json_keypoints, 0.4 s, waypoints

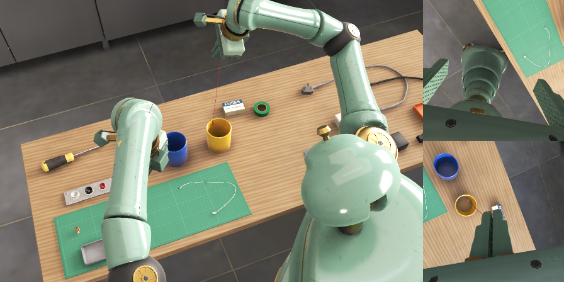R 485 -396 409, 41 -15 -90, 52 -77 37, 2. L 466 4 389, 0 0 -100, 0 -100 0, 110. Camera 114 426 1267, 25 -53 -81, -91 -41 -1
{"right": {"points": [435.9, -377.5, 517.2, 479.5, -387.5, 405.4, 490.7, -404.2, 413.4]}, "left": {"points": [466.6, 3.5, 508.5, 466.5, -61.5, 388.5, 466.5, 68.5, 388.5]}}

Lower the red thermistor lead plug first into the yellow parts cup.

{"right": {"points": [435.8, -377.5, 517.2, 479.9, -388.1, 405.7, 490.3, -403.6, 413.0]}, "left": {"points": [466.6, 3.6, 508.5, 466.6, -61.4, 388.5, 466.5, 68.6, 388.5]}}
